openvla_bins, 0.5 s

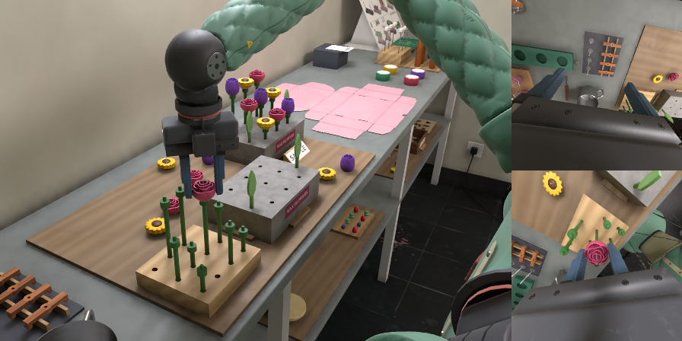R -85 28 780, 0 88 47, 97 -11 22, 39. L -426 -9 618, 0 88 47, 58 -38 72, 110. Camera 565, 0 -88 -47

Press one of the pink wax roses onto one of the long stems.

125 85 114 128 128 128 77 128 128 128 128 128 128 255
